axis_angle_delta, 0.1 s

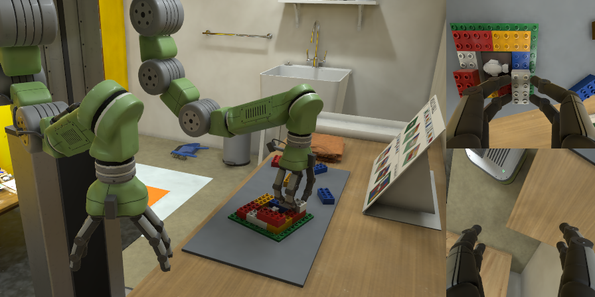R 432 -282 927, 0 0 -100, 82 57 0, 126, tips 18 -74 147, 18 74 147, -18 74 147, -18 -74 147. L 524 210 860, -1 0 -100, 16 99 0, 30, tips 18 23 146, 18 -23 146, -18 -23 146, -18 24 146. Base. Camera 880 -659 1333, -52 78 -35, 83 56 2

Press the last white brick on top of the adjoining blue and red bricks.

right position: -0.1 0.0 0.0; rotation: 0.43 -0.90 -0.13 0.1
left position: 0.4 1.6 1.9; rotation: 0.00 0.01 -1.00 5.1; gripper: 4.1; thumb: 0.0 0.6 0.0; index: 0.0 -0.5 0.0; middle: 0.0 -0.7 0.0; ring: 0.0 0.5 0.0
base: 0.0 0.0 0.0
